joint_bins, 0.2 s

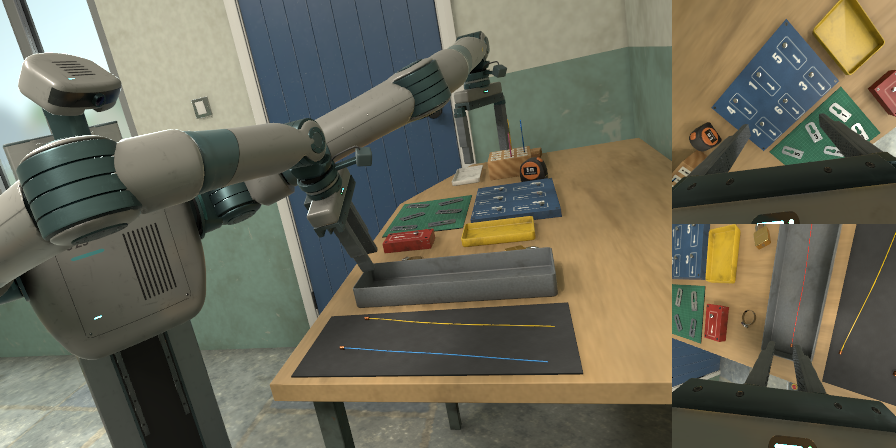R joints 106 -21 -89 92 -77 59 -103, 313 376 884, -13 40 -90, 56 -72 -41, 34. L joints 115 52 68 62 77 99 62, 162 907 946, 0 0 -100, 0 -100 0, 128. Torso joints 522. Camera 1046 -113 1185, -83 50 -25, 55 80 -22

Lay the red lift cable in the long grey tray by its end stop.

133 134 137 126 136 137 121 80 128 128 128 128 128 128 128 255 128
